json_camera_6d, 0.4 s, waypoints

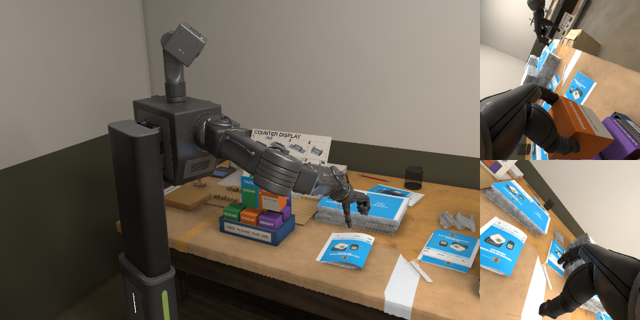R 361 178 1381, 28 91 31, 70 -41 58, 67, tips 13 -1 104, 20 79 105, 5 79 105, -8 34 55, -18 32 50. L 114 95 1656, 27 80 53, -84 -7 53, 67, tips 13 -3 105, 20 -82 106, 6 -81 105, -9 -36 47, -18 -35 43. Base. Camera 1672, -3 -94 -33
{"right": {"position": [0.361, 0.178, 1.381], "rotation": [-0.660, -0.057, 0.749, 0.699, -0.412, 0.584], "gripper": 0.067, "thumb": [0.013, -0.001, 0.104], "index": [0.020, 0.079, 0.105], "middle": [0.005, 0.079, 0.105], "ring": [-0.008, 0.034, 0.055], "little": [-0.018, 0.032, 0.050]}, "left": {"position": [0.114, 0.095, 1.656], "rotation": [-0.464, 0.592, -0.659, -0.844, -0.070, 0.532], "gripper": 0.067, "thumb": [0.013, -0.003, 0.105], "index": [0.020, -0.082, 0.106], "middle": [0.006, -0.081, 0.105], "ring": [-0.009, -0.036, 0.047], "little": [-0.018, -0.035, 0.043]}, "base": [0.000, 0.000, 0.000]}

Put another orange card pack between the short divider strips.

{"right": {"position": [0.359, 0.177, 1.383], "rotation": [-0.659, -0.062, 0.750, 0.702, -0.408, 0.584], "gripper": 0.067, "thumb": [0.013, 0.000, 0.104], "index": [0.020, 0.079, 0.105], "middle": [0.005, 0.079, 0.105], "ring": [-0.008, 0.034, 0.055], "little": [-0.018, 0.032, 0.050]}, "left": {"position": [0.112, 0.094, 1.657], "rotation": [-0.464, 0.593, -0.658, -0.843, -0.069, 0.533], "gripper": 0.052, "thumb": [0.015, -0.039, 0.099], "index": [0.020, -0.068, 0.108], "middle": [0.005, -0.062, 0.103], "ring": [-0.009, -0.035, 0.047], "little": [-0.018, -0.035, 0.043]}, "base": [-0.012, 0.092, 0.000]}
